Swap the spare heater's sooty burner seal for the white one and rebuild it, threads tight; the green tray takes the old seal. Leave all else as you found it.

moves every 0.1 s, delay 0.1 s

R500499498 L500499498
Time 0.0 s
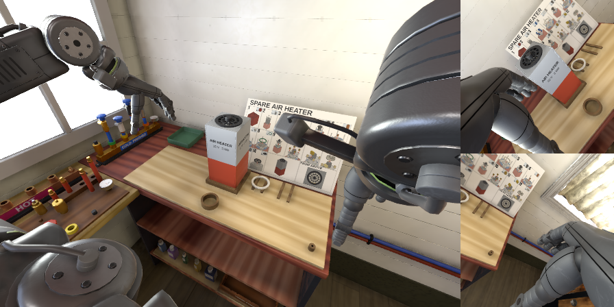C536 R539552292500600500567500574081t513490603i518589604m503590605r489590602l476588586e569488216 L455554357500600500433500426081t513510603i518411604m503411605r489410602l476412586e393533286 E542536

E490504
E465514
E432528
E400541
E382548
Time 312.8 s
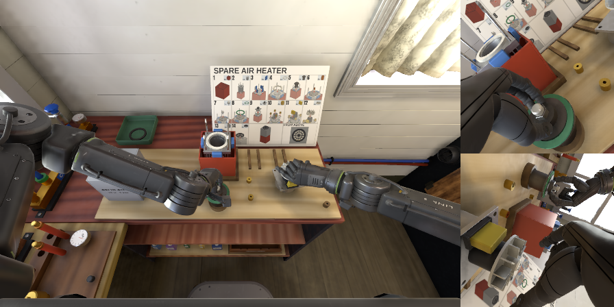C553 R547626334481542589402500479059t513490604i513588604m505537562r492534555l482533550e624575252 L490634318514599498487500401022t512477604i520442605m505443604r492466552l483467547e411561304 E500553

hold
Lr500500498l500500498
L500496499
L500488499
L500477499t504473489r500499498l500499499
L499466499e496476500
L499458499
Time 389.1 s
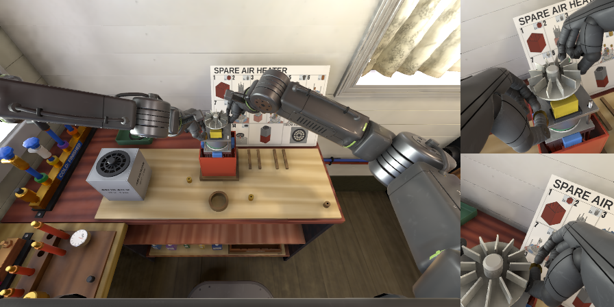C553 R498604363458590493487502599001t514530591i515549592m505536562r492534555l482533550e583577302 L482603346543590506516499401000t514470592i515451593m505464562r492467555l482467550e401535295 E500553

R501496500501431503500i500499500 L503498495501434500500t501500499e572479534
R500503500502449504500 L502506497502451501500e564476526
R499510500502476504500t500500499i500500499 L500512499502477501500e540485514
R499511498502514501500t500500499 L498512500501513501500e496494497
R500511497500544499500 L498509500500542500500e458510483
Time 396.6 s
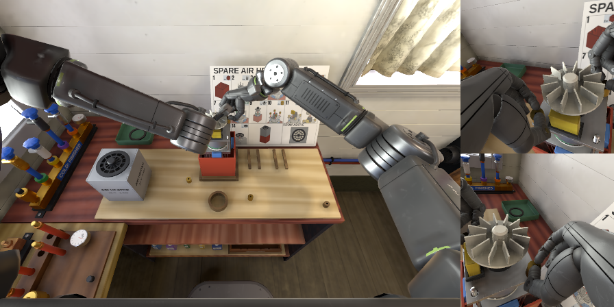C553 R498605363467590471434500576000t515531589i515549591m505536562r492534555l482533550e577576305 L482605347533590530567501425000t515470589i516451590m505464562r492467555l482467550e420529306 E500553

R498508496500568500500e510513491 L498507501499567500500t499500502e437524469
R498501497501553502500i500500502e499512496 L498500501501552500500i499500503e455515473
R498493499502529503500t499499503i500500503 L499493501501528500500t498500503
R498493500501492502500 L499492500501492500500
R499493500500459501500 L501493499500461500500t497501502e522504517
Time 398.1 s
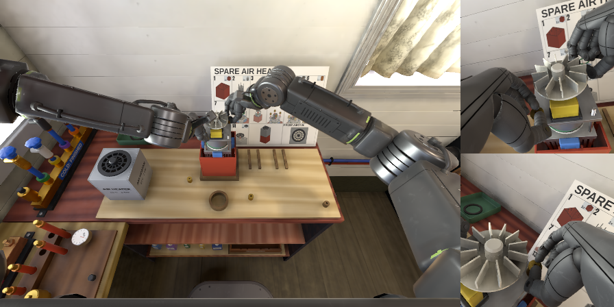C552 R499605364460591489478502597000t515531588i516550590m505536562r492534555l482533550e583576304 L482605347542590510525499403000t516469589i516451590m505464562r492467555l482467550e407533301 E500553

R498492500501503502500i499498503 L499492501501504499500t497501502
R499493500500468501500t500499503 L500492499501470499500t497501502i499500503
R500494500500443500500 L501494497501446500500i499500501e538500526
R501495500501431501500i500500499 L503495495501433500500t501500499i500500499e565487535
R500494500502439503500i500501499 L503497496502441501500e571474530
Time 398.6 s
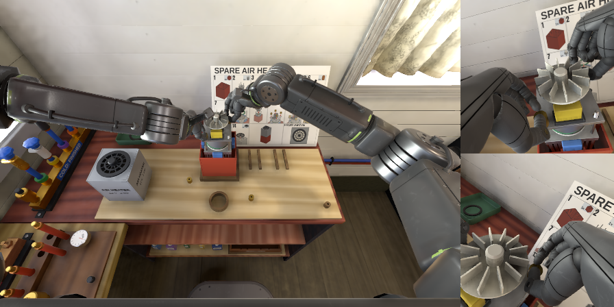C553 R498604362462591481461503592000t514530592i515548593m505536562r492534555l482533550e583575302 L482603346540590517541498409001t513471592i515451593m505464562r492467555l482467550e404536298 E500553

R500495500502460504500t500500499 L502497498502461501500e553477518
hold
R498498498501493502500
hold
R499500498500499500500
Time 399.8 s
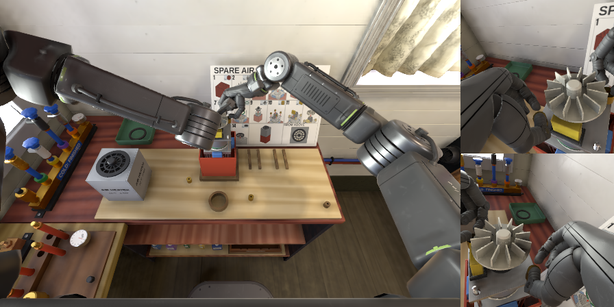C553 R498602362471590467424500565000t514530591i515549592m505536562r492534555l482533550e576573306 L482602346528590533576500435000t515470590i515451592m505464562r492467555l482467550e422528305 E500553

hold
R500508499 L500508499e505500502
R499514498500504500500 L499514499500504500500e503502502
R500515498500524499500 L499514499500523500500
R501510497500546499500e525509487 L499509500499544500500e450516483
R500510496500563499500t500500501e523513486 L499508500499561500500t499500501e431528472
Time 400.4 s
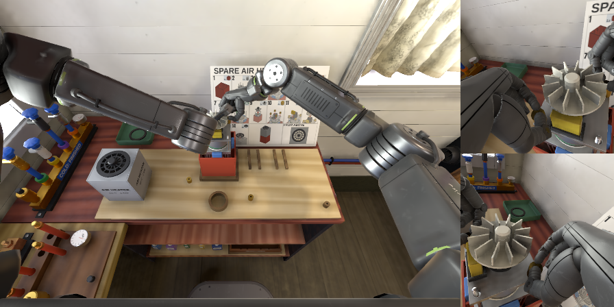C553 R498605363468590471433500575000t515530589i515549591m505536562r492534555l482533550e577575306 L482605347532590530567500426000t516470589i516451590m505464562r492467555l482467550e421528306 E500553

R499509497500569501500 L498508501499567500500t498500502e433526468
R499501498501555502500t500499502 L498501501501553500500e452518473
R499493499501532503500t500499503 L499493501i499500503
R499492500500495501500i499499503e500501500 L499492500501495499500t497501502
R500493501499462500500t500498503e502494501 L500492498500463499500t496501502i499500503
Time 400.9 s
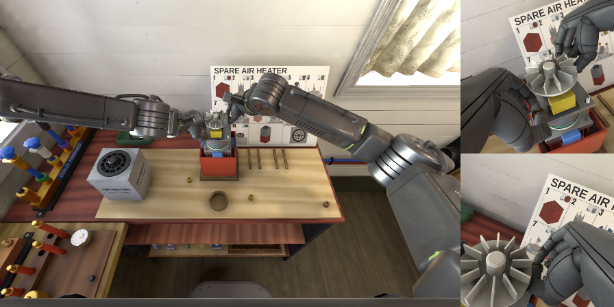C553 R498604363457590499498500600000t515531590i515549591m505536562r492534555l482533550e583578302 L482604346543590502505500400000t515470590i515451592m505464562r492467555l482467550e401534296 E500553

R500494500500439500500t500499501i500499500e493492506 L501494496501441500500t499500500i500500501
R501495501500429502500t500500499e477490513 L504496495501432500500i500500499e568485536
R500501501501443504500i500500499 L503504496502445501500t501500499e569480530
R499509501 L501511498t501500499e550485519
R500512499502503502500 L498513499501502501500e509493502
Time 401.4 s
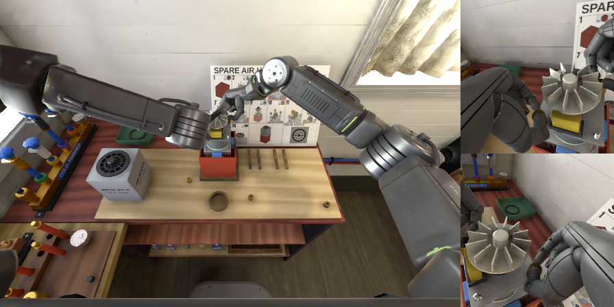C553 R498604362470590468430502572000t515530591i515549592m505536562r492534555l482533550e578575304 L482604346532590530570499428000t514470591i515451592m505464562r492467555l482467550e416532304 E500553

R500510497501536500500 L498510499500534500500e468505487
R500509496500559498500 L497509500499556500500t500500501i500500501e439521474
R499509496500569500500e514513489 L497508501499567500500e436522468
R499503497501559501500t500499502 L498502501500557500500t498501502e451518472
R499495498502538502500t500498503 L498494501501537500500i499501503
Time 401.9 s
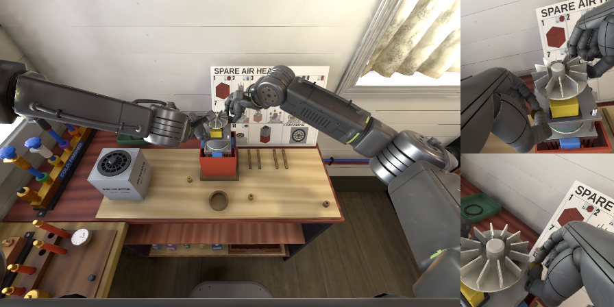C552 R498605364459591489477502597000t514531588i516550590m505536562r492534555l482533550e583577304 L482605347542590510525499403000t517469589i516451590m505464562r492467555l482467550e407533301 E500553

R499492499501504502500i499499503 L499491500501503500500t496501503
R500493500500469501500t500497504 L500492499501470500500i499500503
R501494500500443501500 L502494497501445500500t499500501i500500501e536506527
R501494501500429501500t500499500 L504496495501432500500t501500499i500500499e564490536
R500499501501439503500t500500499i500500499 L503502496502441500500e570477531
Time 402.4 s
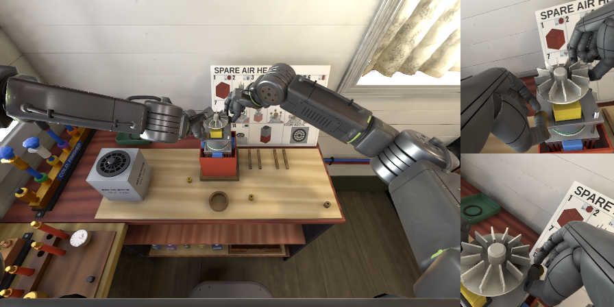C553 R498604362462591481461503592000t515530592i515549593m505536562r492534555l482533550e583576302 L482603346540590516541498409000t513470592i515451593m505464562r492467555l482467550e404536298 E500553

R499507501502461504500 L501510498502462501500e555482521
R499512499502496503500 L499513499502495501500e518492506
R500510497501530500500 L498510499501528500500e476502490
R500510496500555499500e526508487 L497509500499553500500e443518476
R499509496500568499500t499500501 L497508501499566501500e434521468
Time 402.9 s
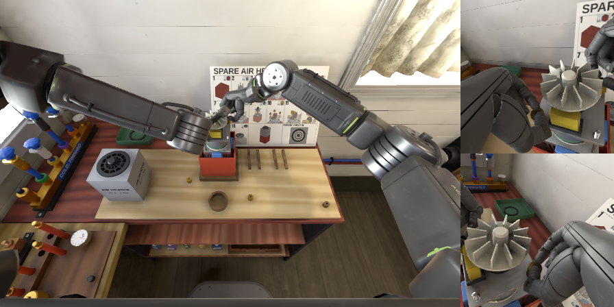C553 R498605363466590474441501580000t515531589i516548590m505536562r492534555l482533550e578575305 L482605347535590527561500421000t516470589i515451590m505464562r492467555l482467550e418531306 E500553

R499504497501562501500t499499502 L497504501500561501500e446519470
R499496498501543502500t500498503 L498496501501541500500t497501502i500500503e466509478
R499492499501511502500t500497504i499501503 L499492500501511499500t495501502e487505491
R499493499500475501500 L500492499501476499500i499499503e507505507
R500494500500447501500 L501493497501450500500e530504523
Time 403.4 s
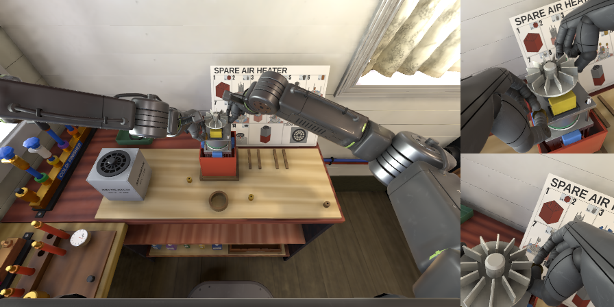C553 R498604363457590497494501600000t514530591i515549592m505536562r492534555l482533550e583577302 L482604346543590503509499400000t514470591i516451592m505464562r492467555l482467550e400535295 E500553

R501494500500433502500i500500499 L503495496501435500500t501500500i500500499e555497534
R501497501501436503500t500499500 L503500496501438500500e572480533
R499505501502456504500 L502508497502457501500t502500499e560480524
R499512499502485503500t500500499 L500513499502485501500e531488511
R499512497501521501500e513511491 L498511499501520501500
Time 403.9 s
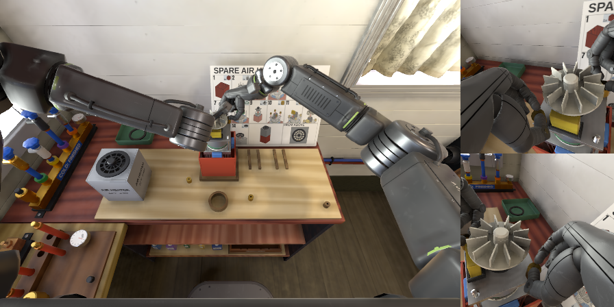C553 R498604362470590468428501569001t515529591i515549592m505536562r492534555l482533550e577573305 L482604346531590531572499431000t515470590i515451591m505464562r492467555l482467550e418532305 E500553

R499510496500549499500t499501500e522517485 L498509500499547500500t500500501e451514480
R499510496500566499500e517522485 L497508501499565501500e435521469
R498506497501567500500t500499502 L497505502500565500500t498501502i499500502e440521468
R499498498502549502500t501498504i500499503 L498498501501547500500e459513475
R499492500501521502500i499500503 L499492500501519500500t496501502i499500503
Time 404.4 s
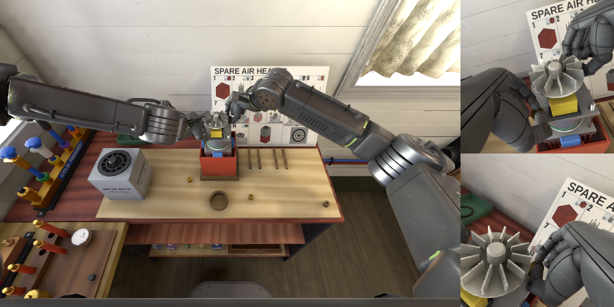C552 R498605364459591493486501599000t514532588i516549590m505536562r492534555l482533550e583578303 L482605347543590506517499401000t517469589i516451590m505464562r492467555l482467550e405534299 E500553

R500492500500482501500t501497504i499500503 L500492499501483500500t496501502i499500503
R500493500500452501500t501497503i499501502 L501493498500454500500e528504521
R501494500500433501500i500501500 L502495496501436500500t500501500e551498533
R501497501501433503500t500499500i500500499 L503499496501435500500t501500499i500500499e572478534
R500504501502452504500t499500499 L502507497502453501500e562478525
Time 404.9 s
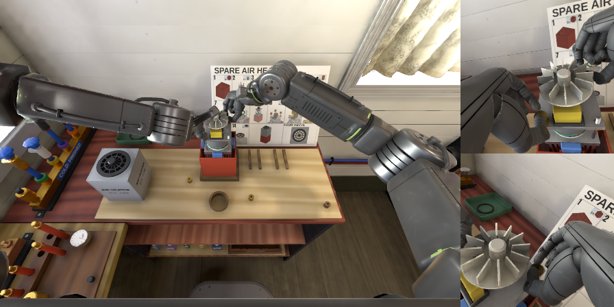C553 R498604362465591476450504586001t515529592i515549593m505536562r492534555l482533550e582576303 L482603346538590521551498414001t513471591i515451593m505464562r492467555l482467550e407536300 E500553

R499511499502480504500 L500512499502481501500e536486512
R499512497501517501500t500501499 L498511499501516501500e493496496
R500510496500546499500t499501500e524508487 L498509499500544500500e454513481
R499510496500564499500 L497509501499562500500e436522471
R499508497501568500500 L497507501499566500500e439521468
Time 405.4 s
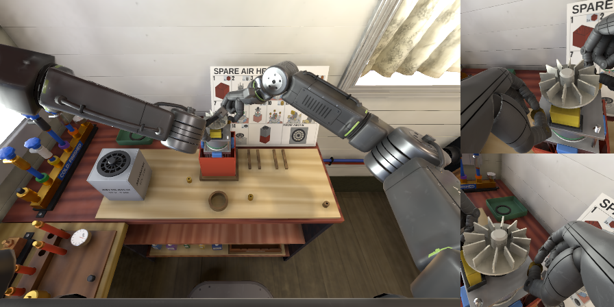C553 R498605363464590477449501586000t515531589i516549590m505536562r492534555l482533550e580576305 L482605347538590523553500415000t516470589i515451590m505464562r492467555l482467550e415531305 E500553

R499500498501552502500t499498502 L498499501501550500500t498500502e457514474
R499493499501526502500t500497503i499501503 L499492500501525500500t497501502i500500503
R499492500500489501500t500496504 L500491499501489500500t496501502
R500493500500457500500 L501492498501459500500t496501502i499500503e524502518
R501494500500436501500t501499501 L502495496501439500500t499500500i499500500e549496531
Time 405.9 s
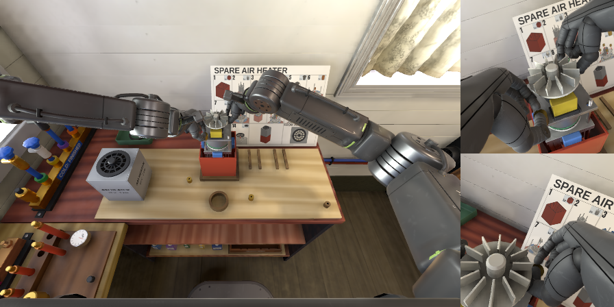C553 R498604363458590493488502599000t514530591i515549592m505536562r492534555l482533550e583577302 L482603346543590505515499401000t514470591i515451592m505464562r492467555l482467550e401535295 E500553

R501496500501430503500i500500499 L503498496501433500500t501500499i500500499e574479535
R500503501502447504500t500500499 L503506497502449501500e568475527
R499510500502473504500t500501499 L501512499502474501500e545483515
R499511498502510501500 L498512499501510501500
R500510496501541499500 L497509499500539500500e457512484
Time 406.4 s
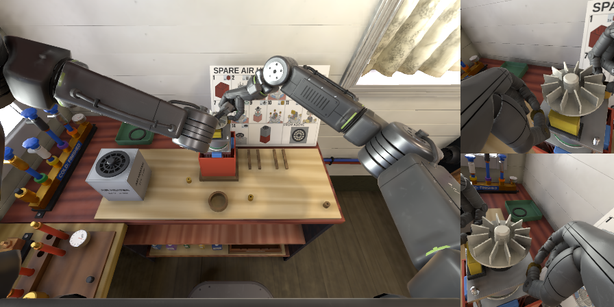C553 R498604362470590468427500569001t516529590i515549591m505536562r492534555l482533550e576574305 L482604346530590532573500431000t515470589i516451591m505464562r492467555l482467550e420529305 E500553

R500510496500561499500e524509487 L497508501499559500500e436523473
R499508496500569500500t499500502 L497508501499567500500t498501502e436526469
R498501497501555502500i499500503 L498501501501554500500i499500503e453515473
R499494499t500497503 L498493501t496501502
R499492500501496502500t500496504 L499491500501496500500
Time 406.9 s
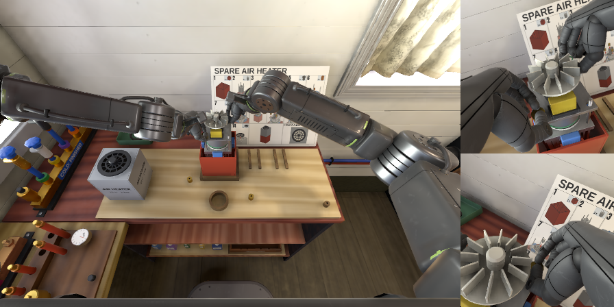C553 R498605364458591496493501600000t514533589i516548590m505536562r492534555l482533550e583576303 L482605347543590503510499400000t517469590i516451590m505464562r492467555l482467550e403534298 E500553

R500493500500462501500t500496503 L501492498500464500500t496501502i499499503e518502514
R500494500500440501500t500498501 L502494496500442500500t499500500i500500501e545498529
R501495500500431502500 L503497495501433500500t501500500i500500499e568486535
R500494501501443504500i500500499 L503497497502445501500e565480528
R499495500502464504500t500501499 L501498498502466501500t501500499
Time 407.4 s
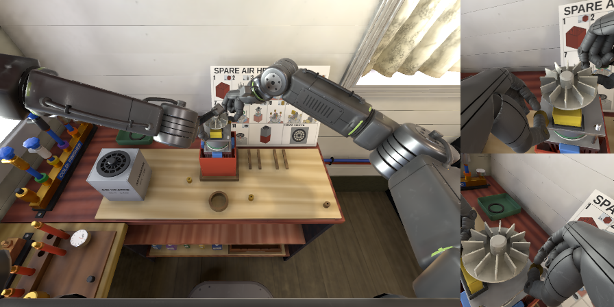C553 R498604362467590472441503581001t514529591i515549593m505536562r492534555l482533550e582573304 L482603346536590525560498420000t514470591i515451593m505464562r492467555l482467550e410533302 E500553

hold
hold
hold
hold
hold
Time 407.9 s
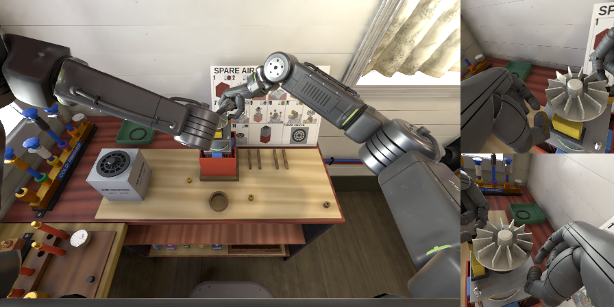C553 R498602362471590467425500566000t514530591i515549592m505536562r492534555l482533550e577573306 L482602346529590533575500434000t514470590i515451592m505464562r492467555l482467550e421529305 E500553

hold
hold
R500500499
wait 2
R501508499 L500508499e508499502
R501514499500504500500 L501515499500503501500e507501503
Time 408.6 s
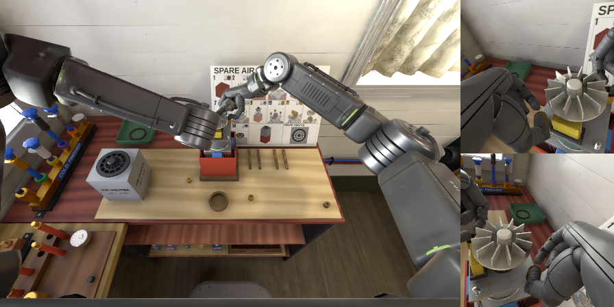C553 R498603362471590467425500566000t514530591i515549592m505536562r492534555l482533550e577573306 L482602346529590533575500434000t514470590i515451592m505464562r492467555l482467550e421529305 E500553

R502515498500523499500 L500514500500521501500
R502511497499545499500e523515485 L500510500500543500500e453516484
R501510497499563499500e521520484 L499509501499561500500i500501501e431528472
R500508497500570500500 L499507502499568500500t499501502e433526468
R500501499501556502500t501497504 L499500502501554500500i500501503e453518473
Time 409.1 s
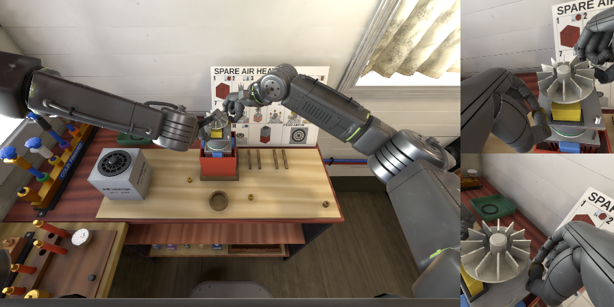C552 R498605364461591483463502593000t514532588i516549590m505536562r492534555l482533550e582576304 L482605347540590516539499408000t516469589i516451589m505464562r492467555l482467550e412532303 E500553

R501494500501532502500i499500503 L500493501501530500500t497501503
R501493500500493502500t502496505i499501503 L501491499501493500500t496502503i499500504
R501494500499460501500t502496504 L502492498501461500500t496502502e520504516
R501495501500437501500 L502495496501439499500t499500500i500499500e546498530
R501496501501430502500 L503498495501432500500t501500499i500500499e572480535
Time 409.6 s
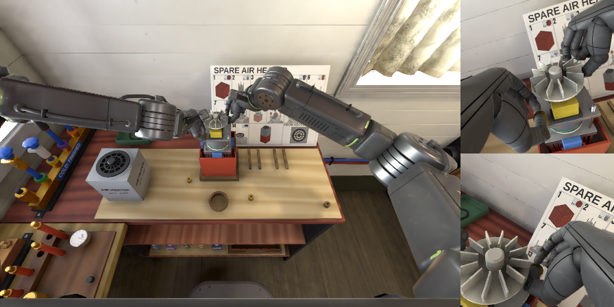C553 R498604362460590486473502596000t515530592i515549593m505536562r492534555l482533550e583577301 L482603346541590511529499404001t513471592i515451593m505464562r492467555l482467550e402535296 E500553

R500502501501445503500 L502505496502447500500t501499499e571475528
R499509500501470504500i500500499 L501512498502470501500i500500499e549482517
R500512499501507502500t499499500 L498512500502506501500e505497501
R500511497501539499500t498500499e523509488 L497510500500537501500e462512486
R500511497500560498500t497500500 L497509501499558501500e436525474
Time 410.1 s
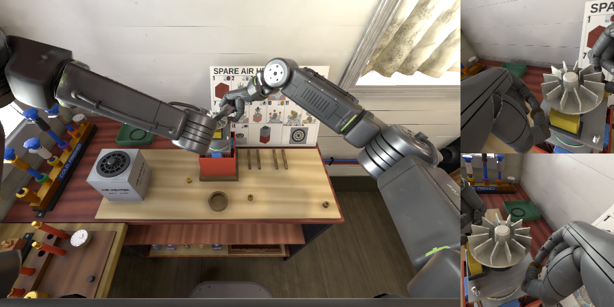C553 R498605363468590470433500574001t517529591i515549591m505536562r492534555l482533550e577575306 L482605347532590531568501427000t515469590i515451591m505464562r492467555l482467550e421529306 E500553

R499510497500569499500t497499501 L497508502499567500500t498501501e434524468
R499503499501557502500t497499502 L498502502500555500500e452518473
R500495500502536502500 L499494502501534499500t496502502i499500503
R501493501501500502500t500498504 L500491500501499500500t495502502i499499504
R500494501500466501500i499500502 L501492499501467500500e514505512
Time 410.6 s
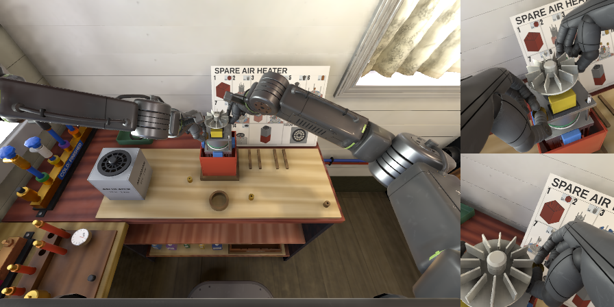C553 R498604363457590498497501600000t513530589i515549591m505536562r492534555l482533550e583578302 L482604346543590502506499400000t516470590i515452591m505464562r492467555l482467550e401534296 E500553

R500495501500442501500t501499503i500500501 L502494496501444500500e540498527
R500495501500431501500i500499500 L502496496501433500500t501500500i500500499e567486535
R500500501501441503500t501499501i500500499 L502502496502443500500e571474529
R500508501502462504500 L501511498502463501500e556480520
R500512499502496503500 L499513499501496501500e517493505
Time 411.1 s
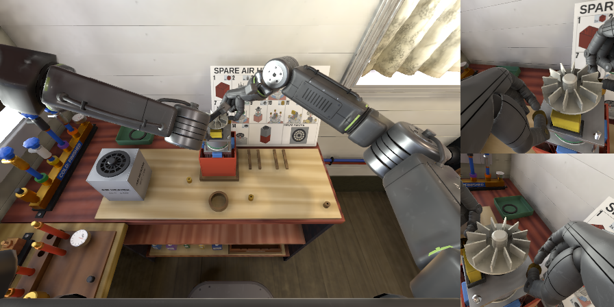C553 R498604362470590469431502573001t515529592i515549592m505536562r492534555l482533550e579574304 L482604346532590529569499428001t514471591i515451592m505464562r492467555l482467550e416532304 E500553

R500512497501530500500t499500500e519510489 L498510500500529501500e473506490
R499511496500555499500t498499500e524514485 L497509501499553500500i500501500e440523477
R498510496500568499500t498499501 L497509502499566500500t499500501e433524469
R498505498501563501500t498498502 L498504502500561500500e446520471
R499497499501543502500i499500503 L499496502501541500500t496501501i499500503e465510478
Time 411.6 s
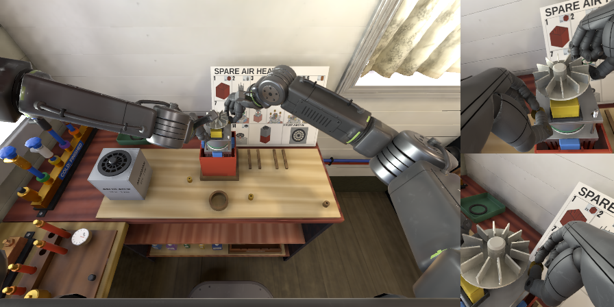C552 R498605364460591487474502596000t514532588i516549590m505536562r492534555l482533550e583577304 L482605347542590512529499404000t518469589i516452589m505464562r492467555l482467550e408533302 E500553

R500493500501512502500t500496504 L500492500501511500500t495501502e486506491
R501493501500475501500t501496504e503497500 L501492499501476500500t495502502i499498504e508505508
R501494500500447501500i499501502e498493503 L502493497501449500500e534500523
R501495500500431501500t501498502i500501500 L503495496501433500500t500501500i500500499e559489534
R500499500501436503500i500500499 L503500496502438500500t501500499e574476532
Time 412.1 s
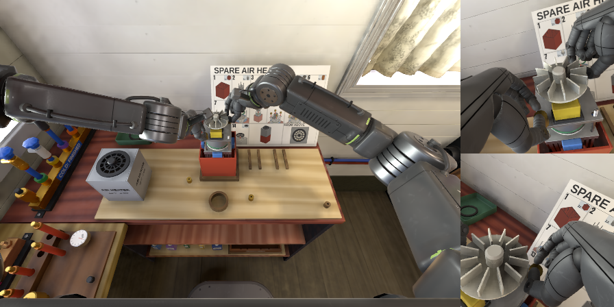C553 R498604362462591482464503593001t514529592i515549593m505536562r492534555l482533550e583577302 L482603346540590515538499407001t513470591i515451593m505464562r492467555l482467550e404535298 E500553

R499506501502456504500 L502509497502458501500t502500499e562479523
R499511499502488503500t500501499 L499513499502488501500
R500512498501524501500 L498511500501522501500e481501493
R500511496500551499500t497502499 L497509500499549500500t500500501e445520479
R499510496500566499500e520512487 L497509502499564500500e433525470
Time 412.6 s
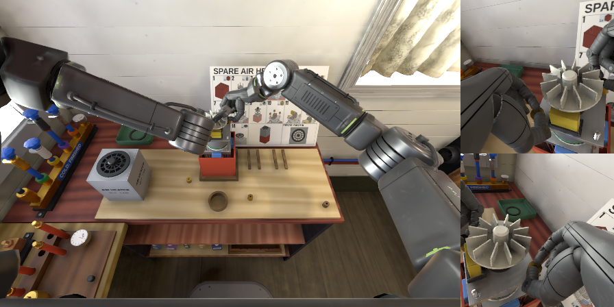C553 R498605363466590473438501579001t516529590i515549591m505536562r492534555l482533550e577576305 L482605347534590528563501423000t516470589i516451590m505464562r492467555l482467550e419530306 E500553

R498507497501565501500t497501501e506515492 L497506502500564500500i500500503e441522469
R499499499502547502500i499500502 L498498502501546500500t496501502e461512476
R500493500501519502500t499499503i499500503 L500492501501518500500i499498504
R501493501500482501500t501498504 L501492500501482500500t495502502i499497504
R501494501500452501500 L503493498500454500500e529501521
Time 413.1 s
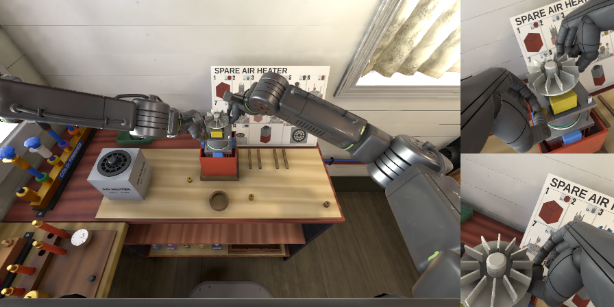C553 R498604363457590497496501600000t513531590i515549592m505536562r492534555l482533550e583579302 L482604346543590503508500400000t515470591i515451592m505464562r492467555l482467550e401535296 E500553

R501495500500433501500t502499502 L502495496501436500500t500501500i500500499e556493533
R500495500501432503500i500500499 L502496495501435500500t501500500e572475532
R499495500502451504500 L501497497502453501500e560476522
R498496499502473504500t500500499
hold
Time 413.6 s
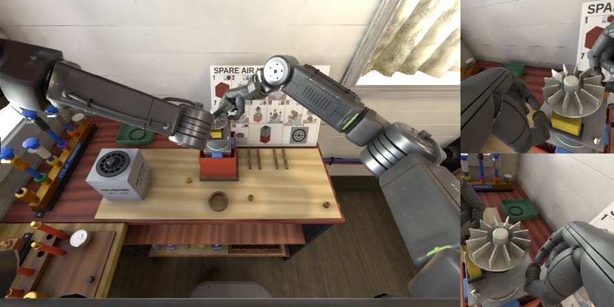C553 R498603362470590468428501569000t515530592i515549592m505536562r492534555l482533550e577574304 L482603346531590531572499431001t514471591i515451592m505464562r492467555l482467550e418530304 E500553

Lt501499499
Rt500500499
hold
hold
L501500499
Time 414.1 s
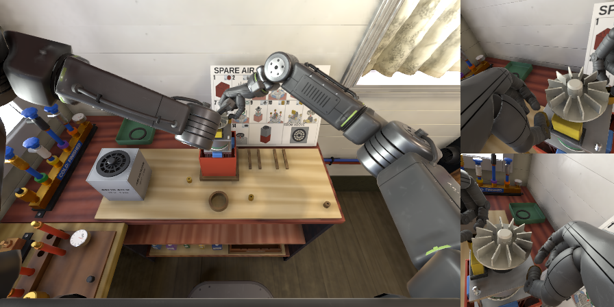C553 R498603362471590467424500566000t515530590i515549592m505536562r492534555l482533550e576574305 L482602346528590533576500435000t515470590i515451592m505464562r492467555l482467550e422528305 E500553

hold
L501500498
hold
hold
R500499499
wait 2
R504499502499511500500t500496500i499504500 L497499497501509499500t500505500i500496500e492494495
R508498505499523501500t500492501i499508500 L494498494501518498500t500508501i499492500
